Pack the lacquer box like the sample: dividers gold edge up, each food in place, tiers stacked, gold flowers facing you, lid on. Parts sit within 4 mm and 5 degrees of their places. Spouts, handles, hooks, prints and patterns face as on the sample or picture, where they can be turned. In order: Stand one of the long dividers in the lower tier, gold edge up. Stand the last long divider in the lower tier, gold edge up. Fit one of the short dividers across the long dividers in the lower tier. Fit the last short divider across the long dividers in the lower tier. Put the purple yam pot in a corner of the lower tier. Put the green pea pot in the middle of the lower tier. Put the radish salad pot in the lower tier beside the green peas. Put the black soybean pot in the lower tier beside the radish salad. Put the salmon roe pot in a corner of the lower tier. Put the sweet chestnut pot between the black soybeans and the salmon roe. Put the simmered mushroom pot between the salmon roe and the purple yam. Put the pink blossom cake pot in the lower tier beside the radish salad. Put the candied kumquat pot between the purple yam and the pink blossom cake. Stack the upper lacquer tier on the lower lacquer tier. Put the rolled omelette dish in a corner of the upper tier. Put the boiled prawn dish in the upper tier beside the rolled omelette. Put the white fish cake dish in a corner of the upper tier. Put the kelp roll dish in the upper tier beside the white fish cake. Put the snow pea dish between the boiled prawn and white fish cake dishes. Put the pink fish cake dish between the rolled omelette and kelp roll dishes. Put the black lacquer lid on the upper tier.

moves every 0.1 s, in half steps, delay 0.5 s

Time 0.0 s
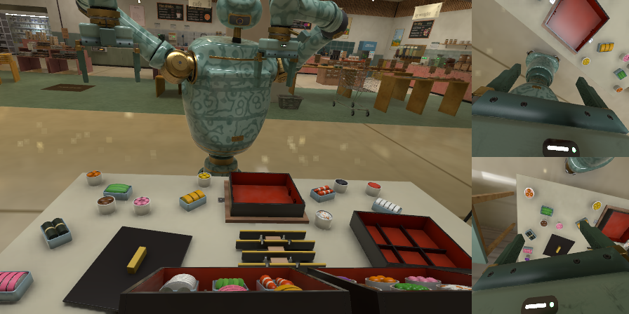C525 R422526421500600501589500546110e386476483 L532526451499600500411499454110e585477499

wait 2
Re497496497 Le501498498
R500502500e493492496 L500502500e503494499
Re489490494 Le503490499
Re488488492 Le503488499
Re486484491 Le503484499
Re486482491 Le503482499
Re486484491 Le503484499
Re486484491 L501500503e503484499
R500498500e488484492 Le502484501
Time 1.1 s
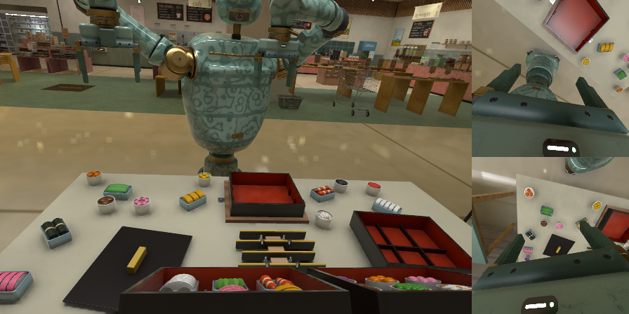C525 R422526421500600501589500546110e384474482 L532526450499600500411499454110e586475499

Re489486494 Le500484500
R499498502e491488495 L499498502e500488500
Re492492497 Le500490500
hold
hold
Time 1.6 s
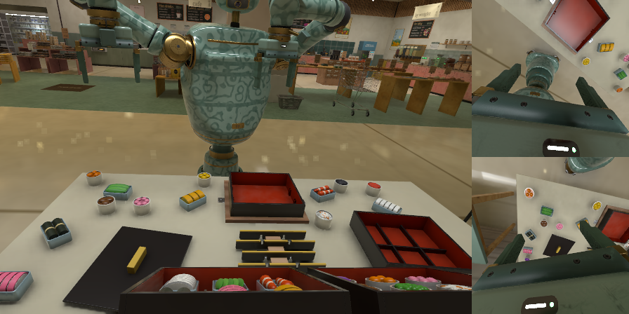C525 R422527421500600501589500546110e381470480 L532526451499600500411499454110e586471499

hold
L500496500
hold
hold
hold
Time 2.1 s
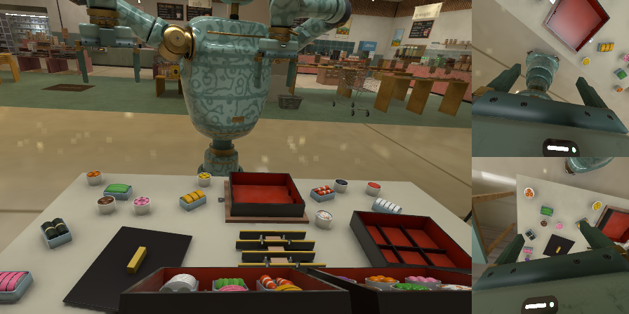C525 R422527421500600501589500546110e379467479 L532526451499600500411499454110e586468499

B503494506
B508484516
B513472528
B518462538
B523454546
B527447552
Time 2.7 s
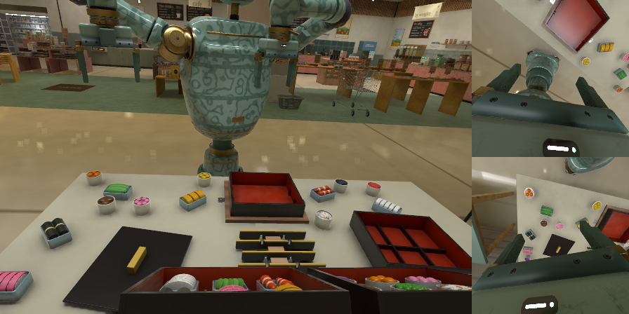C525 R422526421500600501589500546110e380467479 L532526451499600500411499454110e586468499

B529444556
B530442559
B529443557
B527446554
B524452548
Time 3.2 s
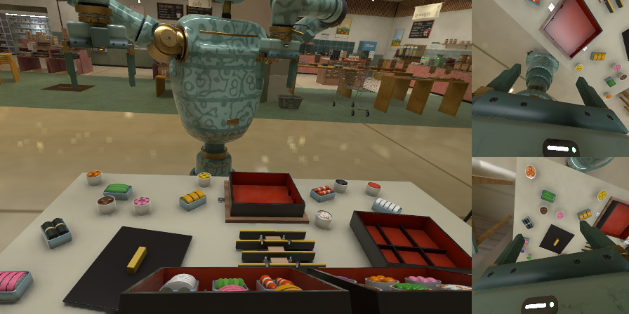C525 R427526396500600500582500557110e377467443 L532526440499600499418499443110e578468493

B520460540
B515469530
B510480519
B504492508
hold
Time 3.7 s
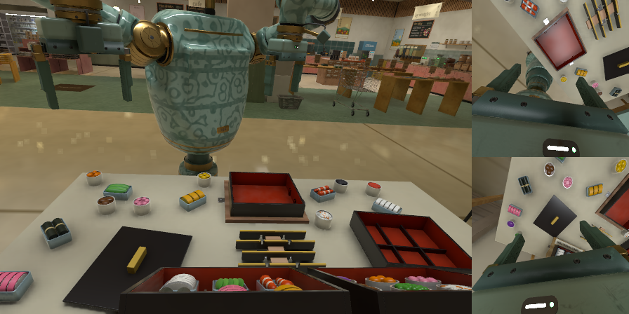C525 R441527357500600501569500573110e383467394 L535526422500600500431499427110e569468485

hold
hold
hold
hold
hold
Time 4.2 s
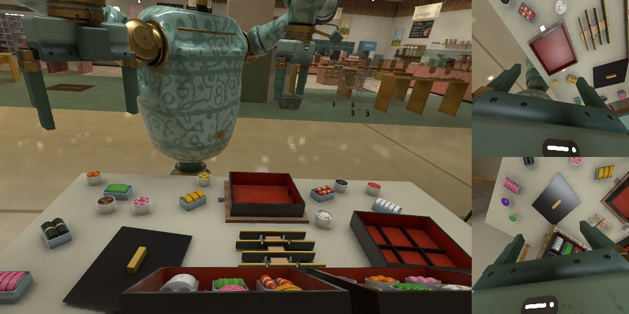C525 R449527343499600501563500578110e387467379 L537526415500600500438499422110e567468481

hold
Re496514494
Re490540484
R498500499e489558477
Re491562476
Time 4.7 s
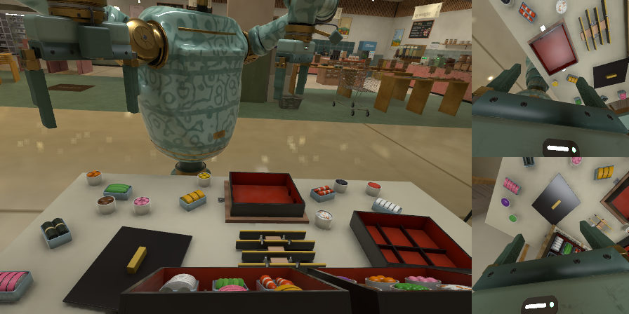C525 R449527343500600501563500578110e386467380 L537526415500600500437499422110e567468481

Re495560477
Re499558478
R499500502e502550482
R497500501e503546484
Re504538487
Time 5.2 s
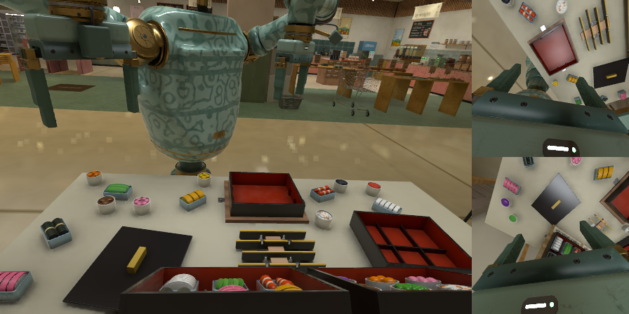C525 R449526343500600500563500578110e385474377 L537526416499600499437499422110e567468481

Re506530489
Re505526491
Re505526491
hold
R506504502500500500460e508516490 L503502509
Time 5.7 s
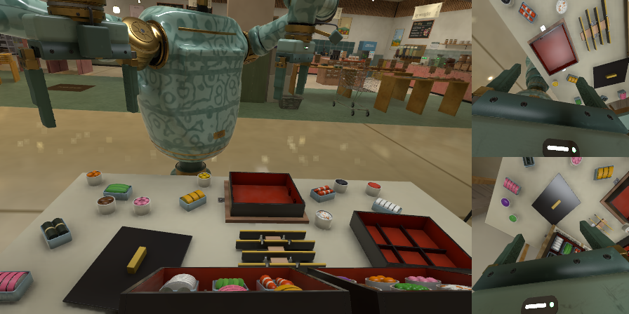C525 R449526344500600501563500578110e384489372 L537526416499600499437499422110e567468481

R523520508500494500460 L511506529
R546534513500488500460 L522512554
R568552518500484500460 L535516579
R582562521500480500460 L542520596
R587568523498478499460 L544522603502500501500
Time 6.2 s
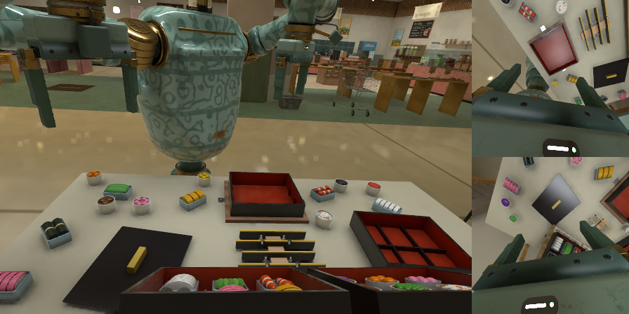C525 R449526344500600500562500578110e386495370 L537526416500600499437499422110e567468481

R587566523499478497487 L542524602
R587568523501478498500 L541522604
R587568523501478498500e576548475 L543522605e528530606
R587568523498478499500 L543522605
R587566523498478499500 L544524603
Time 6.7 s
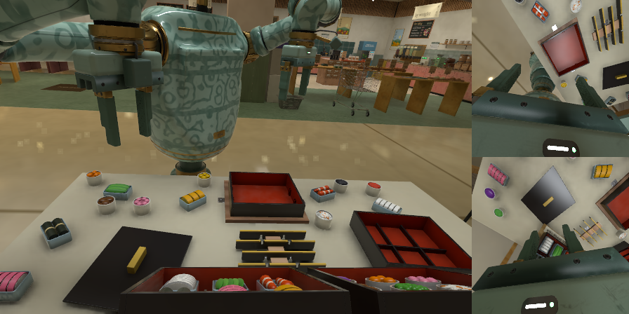C525 R462537347499600501553500585032e395502363 L544529431500600499438499422110e576469496

R587568523501478498500 L542522602
R587568523501478498500 L542522602
R587568523499478497500 L544522603
R587568523498478499500 L543524605
R584570521498478499500 L543524605
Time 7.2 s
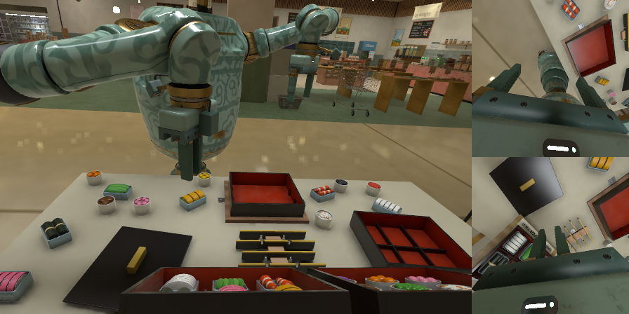C525 R486556353499600500534500594019e415515355 L556536458500600499438499422110e585476524

R580572520499480497500 L544524603
R572578518501480498500e568560542 L543526601
R559574513501482498500 L541530598502500501500
R535562508499486497500 L539538593
R516544503498490499500 L533542578
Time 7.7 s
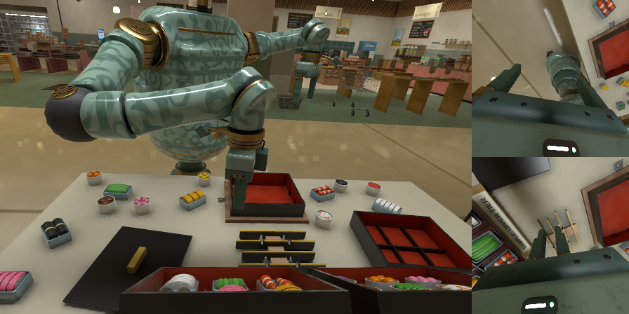C525 R511576360499600500512500599019e442533358 L568543488500600499438499422110e578491563

R504522499 L521544551
L513536525
L505520510
hold
hold
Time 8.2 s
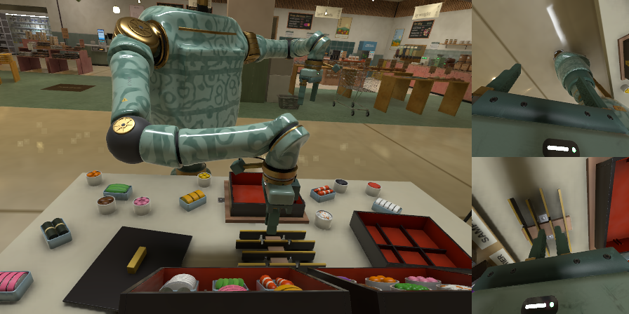C525 R526593363500600500497500600019e454543365 L578550511500600499438499422110e564502582

hold
R502514501500498500500
R504528501
R503534503500498500500
R501530503501498498494
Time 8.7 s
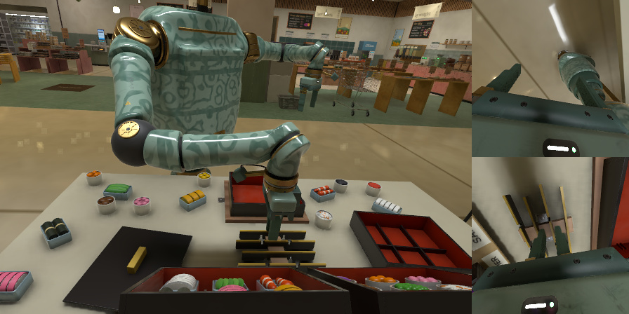C525 R527596363499600500495500600019e455544367 L581558519500600500438500422110e558506586

R500520500
R500510500
R498504499
hold
hold
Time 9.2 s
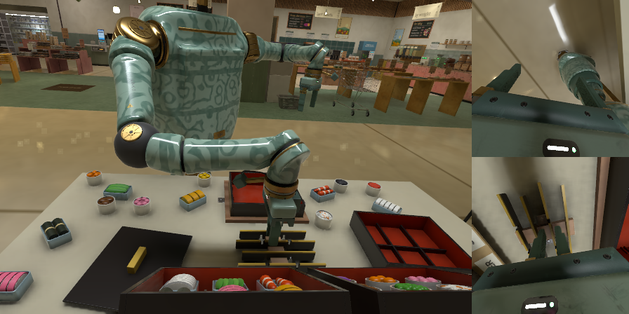C525 R528600364499600500494500600019e455546368 L581558519500600500438500422110e558506586

R500500500498500499487
hold
hold
hold
hold
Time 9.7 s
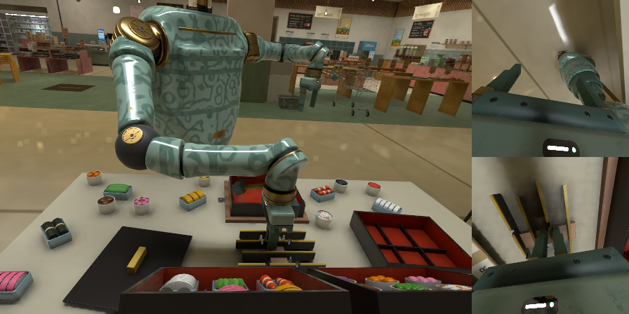C525 R527604364500600500493500600013e455548369 L581558519500600500438500422110e558506586

hold
R500474500
R499448502
R497434516
R496432537
R496444568501500503500
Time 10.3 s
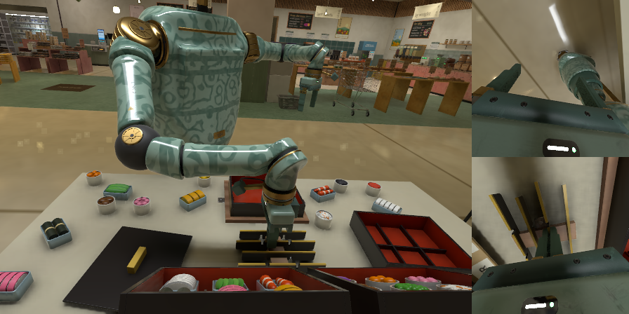C525 R528604364500600500493500600003e455548369 L581558519500600500438500422110e558506586

R496458594
R493476609e519500506
R494488614
R494500612
R495508604
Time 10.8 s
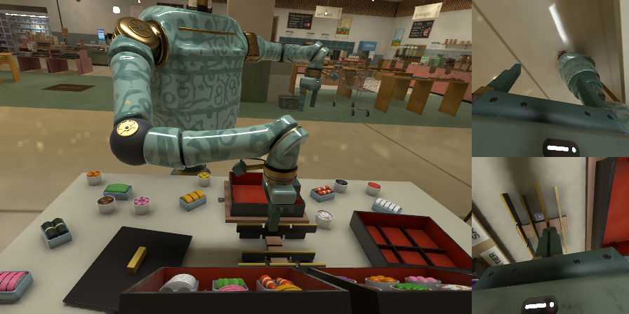C525 R527590369501600499493501600003e455542365 L581557518500600500438500422110e558506586

R495516578
R496522549
R496516524
hold
hold
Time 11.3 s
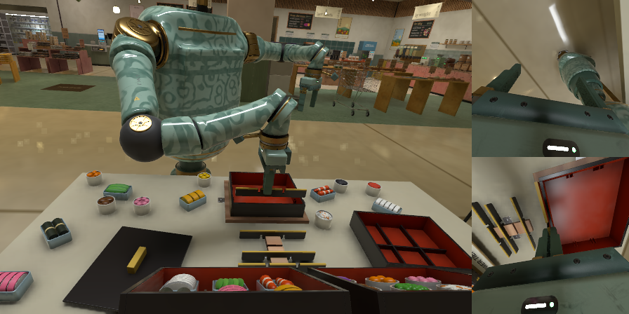C525 R526585394500600499493501600003e460542367 L581558519500600500438500422110e558506586

hold
R500502500
R497508501
R497520501
R498530499e491526514
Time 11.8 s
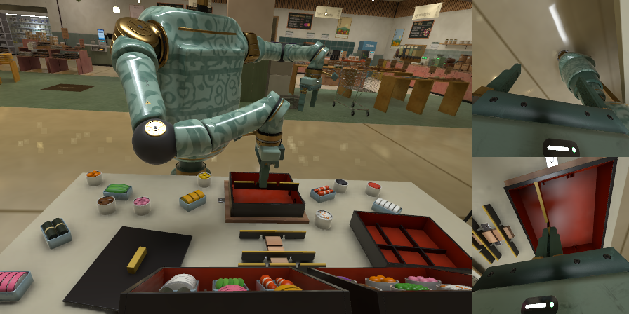C525 R525589406500600500493500600003e463545370 L581558518500600500438500422110e558506586

R500532500
R500532500
R500530500
R498528499
R498526499
R500524500
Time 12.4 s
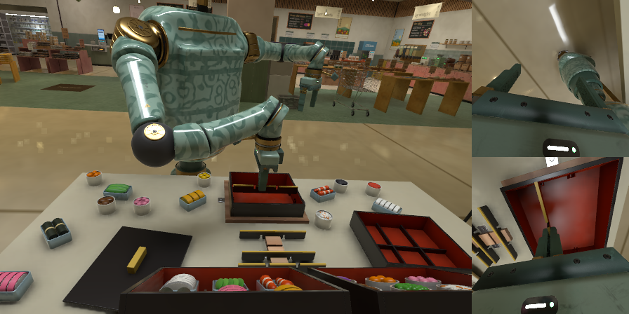C525 R525593406500600500493500600003e462548372 L581558519500600500438500422110e558506586

R500516500
R500508500
hold
hold
R500500500
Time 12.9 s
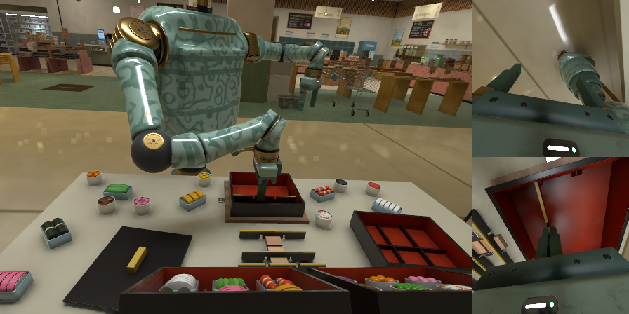C525 R525601406500600500493500600003e460552375 L581557519500600500438500422110e558506586

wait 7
R500500500500500500513
hold
hold
hold
R497494501
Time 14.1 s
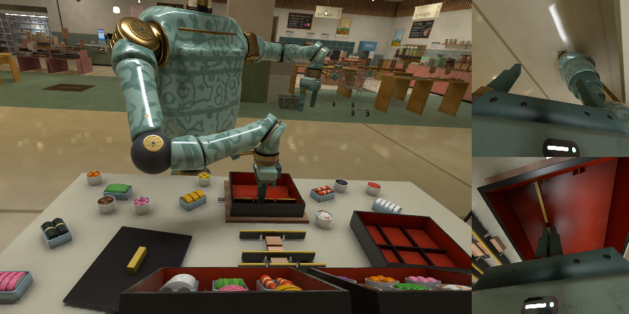C525 R525603406500600500493500600003e460553375 L581558519500600500438500422110e558506586

R497474501
R498454499
R499440496
R501438484
R502452454
R502470423502500501503e480478477
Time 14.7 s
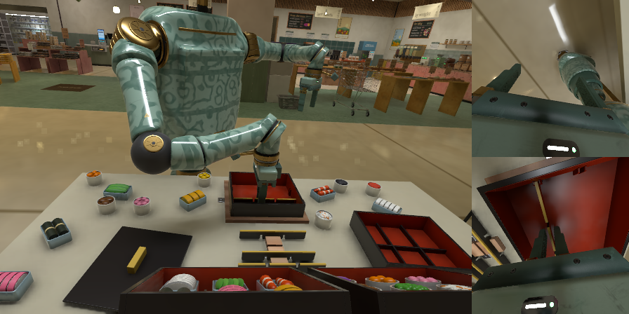C525 R525603406500600500493500600016e460553375 L581558519500600500438500422110e558506586

R504484400e473488480
R504494392500500500500e473490485
R507498391e481492487
R506500388e486492491
R506504388
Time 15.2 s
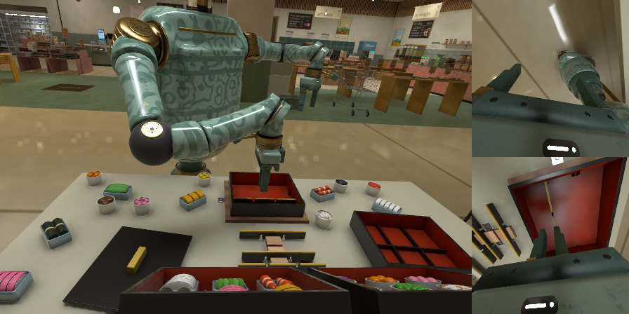C525 R525589402500600499493501600016e461544369 L581558519500600500438500422110e558506586

R506508388
R506516394
R505524409
R504534436
R503534465
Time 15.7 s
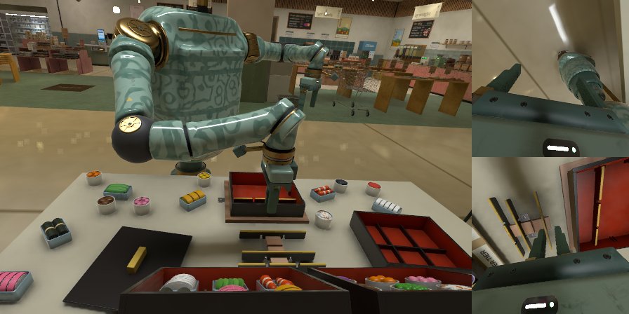C525 R527587374500600501493499600019e455542365 L581558519500600500438500422110e558506586

R501522485
hold
hold
R499500502
hold
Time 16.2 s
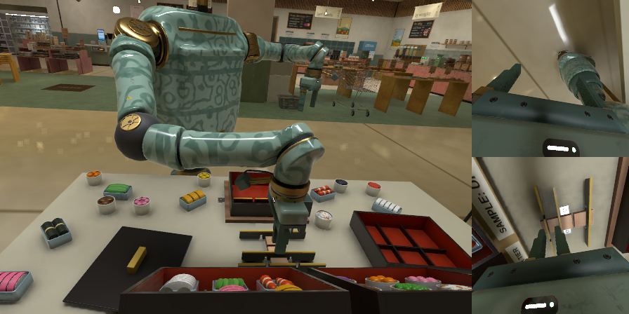C525 R528592348499600501493499600019e458541365 L581558518500600500438500422110e558506586

hold
R500508500
R500520500
R501532503
R501536503500500500494
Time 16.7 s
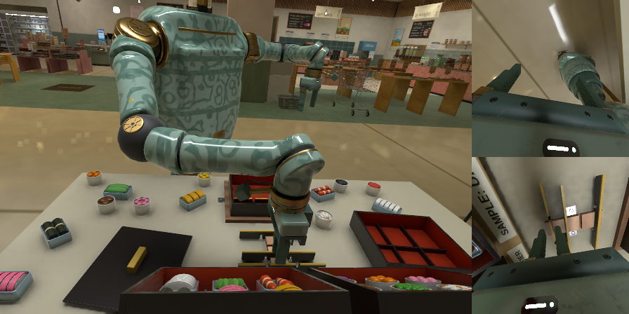C525 R528595347500600500493500600019e458541366 L581558518500600500438500422110e558506586

R500528500
R498514499
R498506499
hold
hold
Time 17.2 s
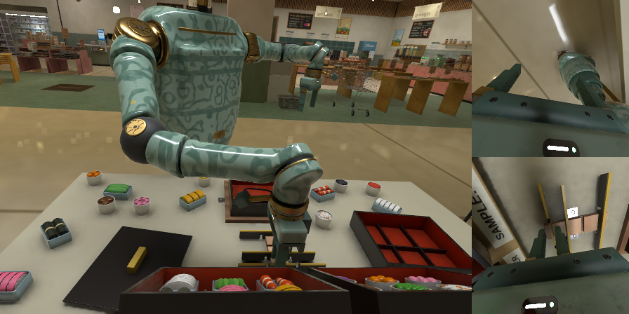C525 R529600347500600500493500600018e459543367 L581558518500600500438500422110e558506586

R499500502500500500487
hold
hold
hold
R500498500
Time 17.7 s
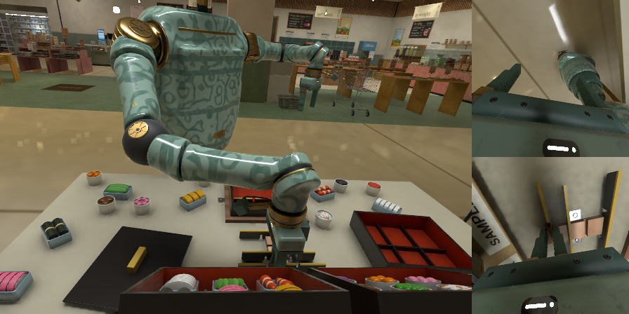C525 R528604347500600500493500600013e459544368 L581558518500600500438500422110e558506586

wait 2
R500496500
R500476500
R499454502
R498440512
R497436528
R495444559
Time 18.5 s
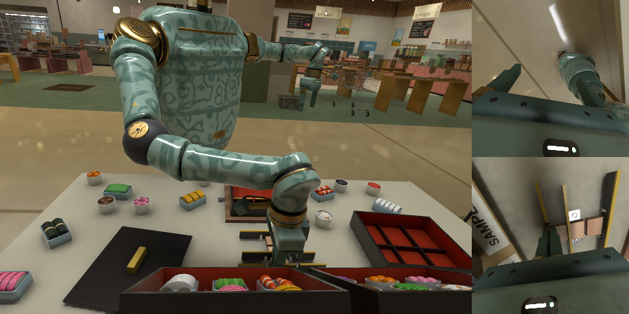C525 R528604347499600500493500600003e459544368 L581558519500600500438500422110e558506586

R494458587
R493474603
R494486608
R493494609
R493496609e513512511
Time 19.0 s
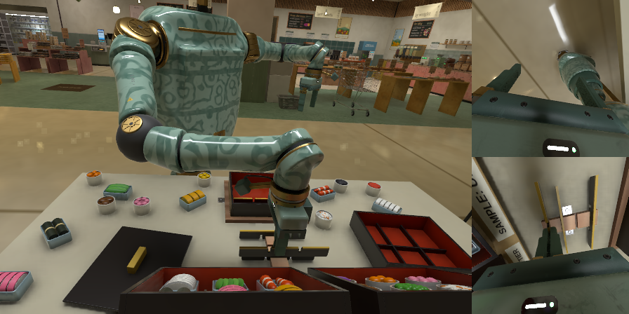C525 R528592350500600500493500600003e457541365 L581558518500600500438500422110e558506586

R493498611
R493498611
R493498609
R494500608
R495504604e540510526
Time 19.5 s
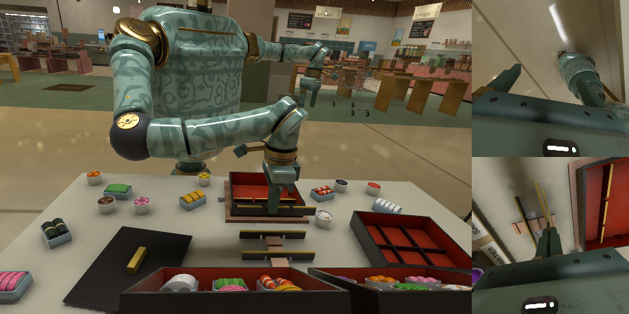C525 R527585375500600499493501600003e456540364 L581558518500600500438500422110e558506586

R494508595e539516530
R494518570
R498522544
R499514521 L500498500
hold
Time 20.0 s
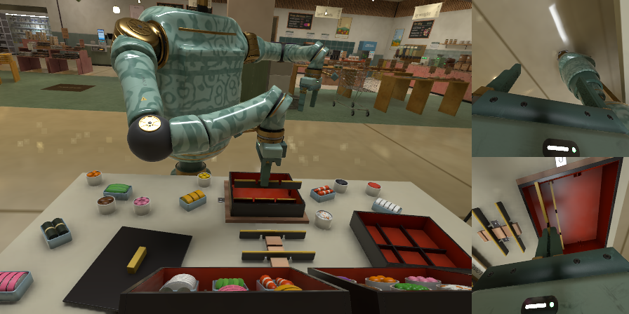C525 R525585407500600499493501600003e466542370 L581557518500600500438500422110e558506586

hold
hold
R500504500
R497508501
R497518501
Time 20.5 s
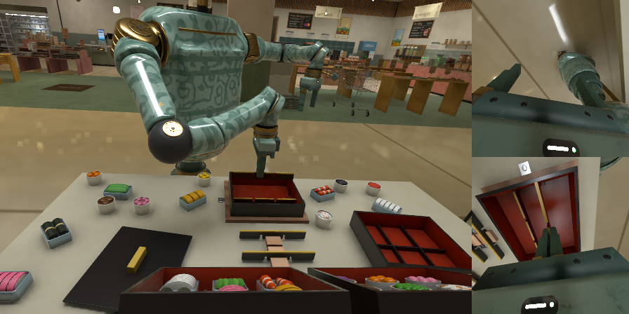C525 R524589420500600500493500600003e469546374 L581557519500600500438500422110e558506586

R500528500
R500532500
R500530500
R498530499
R498528499e487522515
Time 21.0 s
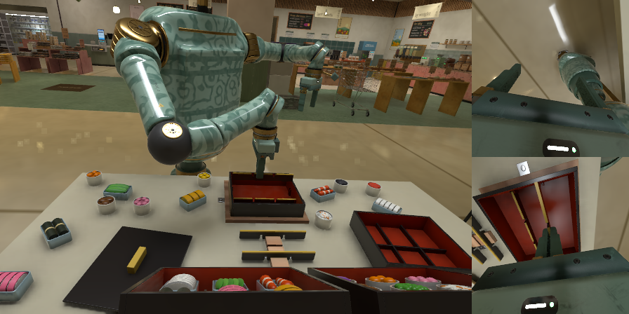C525 R524590420500600500493500600003e469547374 L581557519500600500438500422110e558506586

R498526499
R500524500
R500516500
R500508500
hold
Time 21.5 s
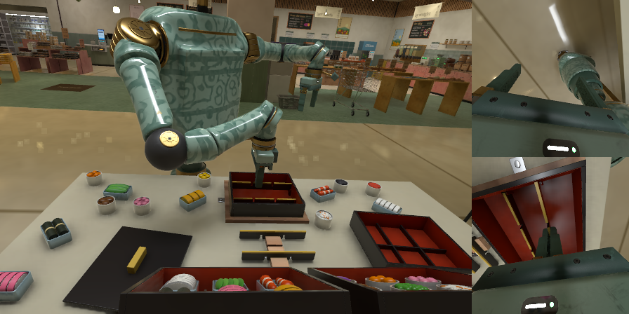C525 R524599420500600500493500600003e466552377 L581557519500600500438500422110e558506586

hold
R500502500500500500513
hold
hold
hold
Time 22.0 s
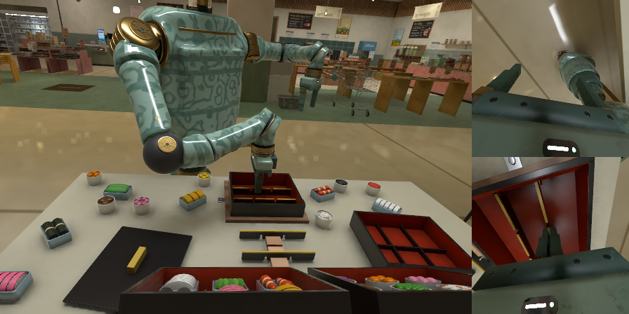C525 R524603420500600500493500600003e464555379 L581557519500600500438500422110e558506586

R497494501
R497474501
R498452499
R500438494
R501436484
R504448455e499466470
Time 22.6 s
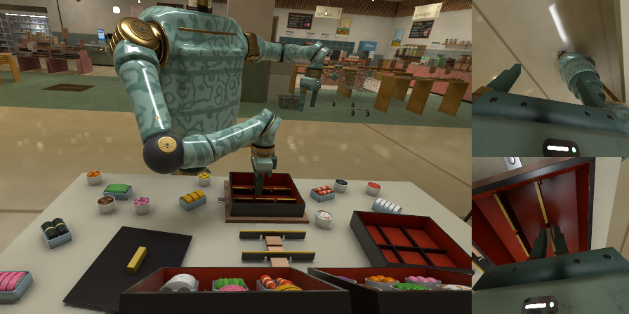C525 R524603420500600500493500600016e464555380 L581557519500600500438500422110e558506586

R509464423500500500510e480476470
R509480402e470482471
R511488392e466484474
R509494389e468490481
R511498390e475492485
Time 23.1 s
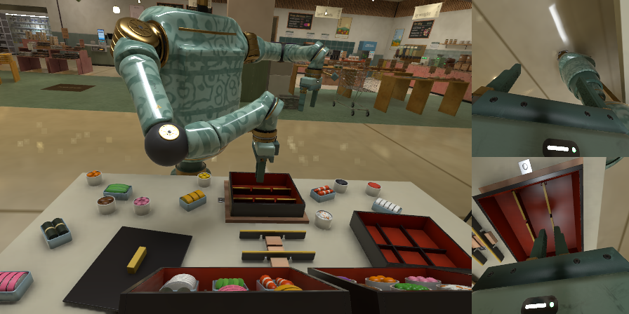C525 R524590418501600500493500600016e467548374 L581557519500600500438500422110e558506586

R510508394e482498492
R509518404e488506498
R506530430
R502534461
R501522484
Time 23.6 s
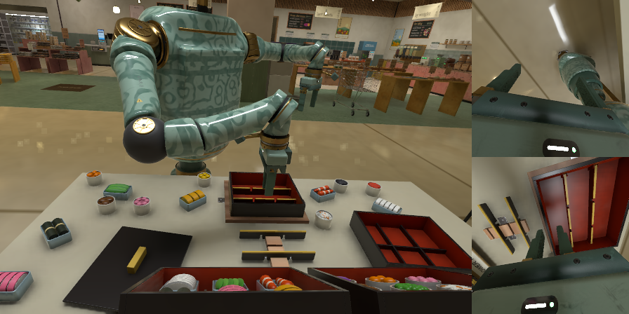C525 R527586391500600500493500600026e460543367 L581557519500600500438500422110e558506586

hold
hold
R499500502
hold
hold
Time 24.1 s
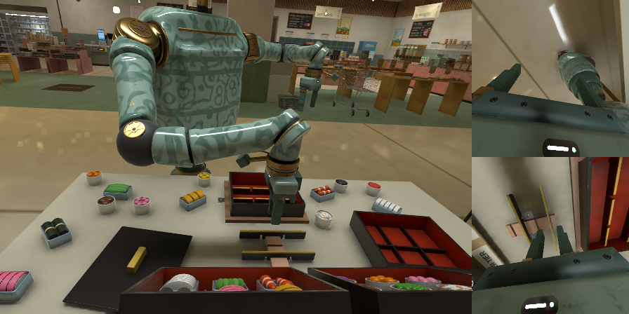C525 R529592372500600501493499600026e457544367 L581557519500600500438500422110e558506586

R500512500
R500526500
R500536500
R499536502
R499532502
R500526500500500500487
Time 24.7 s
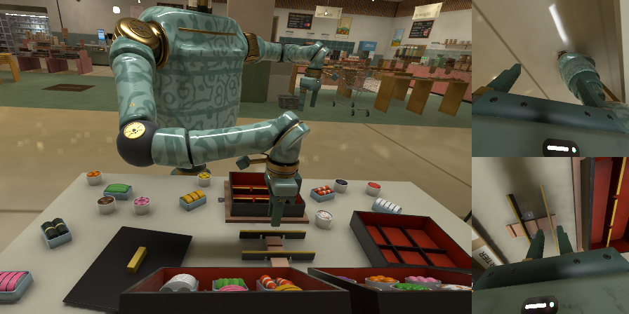C525 R529592372500600500493500600026e457545367 L581557519500600500438500422110e558506586

R498520499
R500510500
R500502500
hold
R498500499500500500487
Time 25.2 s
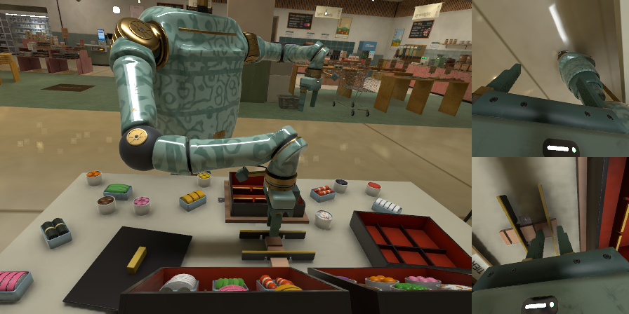C525 R529601372500600500493500600026e456549370 L581557519500600500438500422110e558506586

hold
hold
hold
R500478500
R500456500498498499500
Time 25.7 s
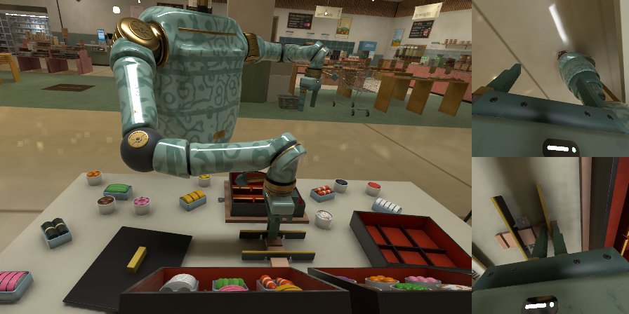C525 R529604372500600500493500600013e456550371 L581557519500600500438500422110e558506586

R499448502498488499500
R500454506500476500500
R503458516500466500500
R503466524499462502500
R504472531500460500500e514496503
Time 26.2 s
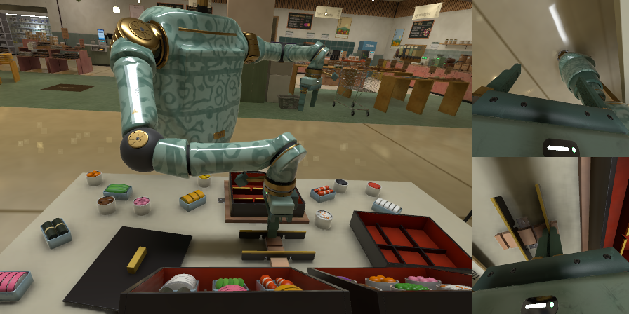C525 R529602372500600500493500600003e456549370 L581558519500600500438500422110e558506586

R505478535502462501500e513500506
R506482538500460500500
R506486538500460500500
R506490540500462500500
R505492542500462500500
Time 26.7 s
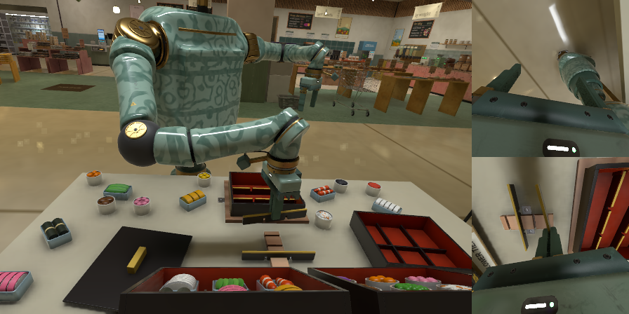C525 R530591375500600499471501596003e458544367 L581557519500600500438500422110e558506586

R505494542500460500500
R506496540500460500500
R507496542500460500500e520510517
R507498542500462500500e519512519
R507500542500462500500e520510517
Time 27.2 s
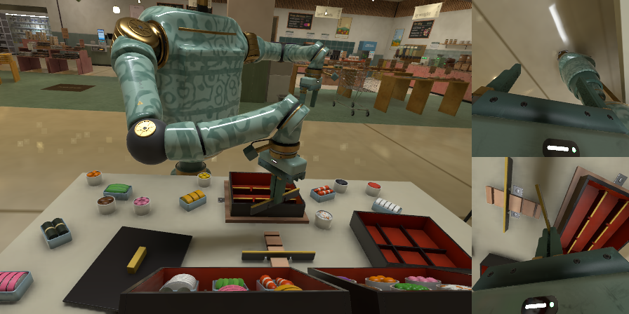C525 R531586385500600500439500579003e461544369 L581557519500600500438500422110e558506586

R506500540500460500500e518508516
R505500542500460500500e517508518
R505500542500462500500e519510519
R506504540500462500500
R506508538500460500500
